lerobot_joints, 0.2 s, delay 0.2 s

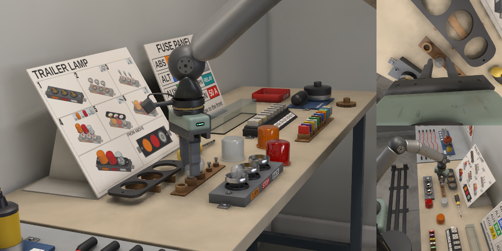R joints 61 46 -4 85 4 49 -27, 300 -537 42, 0 0 -100, -64 -77 0, 33. Torso joints 489. Camera 1404 18 425, -87 -44 -23, -44 90 -4
{"j1.pos": 61.4, "j2.pos": 46.4, "j3.pos": -4.2, "j4.pos": 84.9, "j5.pos": 3.8, "j6.pos": 48.8, "j7.pos": -27.3, "grip.pos": 30, "t1.pos": 488.8}

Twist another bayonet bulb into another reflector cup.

{"j1.pos": 61.4, "j2.pos": 46.0, "j3.pos": -4.2, "j4.pos": 84.9, "j5.pos": 3.8, "j6.pos": 49.3, "j7.pos": -27.3, "grip.pos": 16, "t1.pos": 488.9}
